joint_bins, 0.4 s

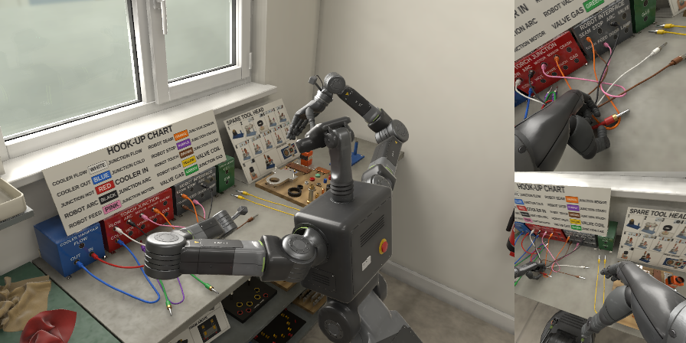R joints 143 72 -88 101 -58 95 -121, 395 -281 332, -27 55 -79, 94 -3 -34, 96, tips 15 -12 123, 21 106 124, 4 106 125, -13 107 122, -28 104 102. L joints 117 53 -118 133 -132 56 -84, 444 130 13, -2 -22 -98, -100 8 0, 8, tips 17 -30 106, 18 -64 108, 6 -43 74, -10 -40 66, -21 -39 60. Torso joints 171. Base. Camera -433 986 974, 56 -68 -47, -77 -64 2

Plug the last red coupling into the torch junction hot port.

128 128 128 128 128 128 128 255 128 128 128 128 128 128 128 128 128 128 128 128 128 128 128 120 127 127 126 118 127 132 23 128 128 128 128 128 128 128 128 128 128 128 128 128 128 128 128 128 128 128
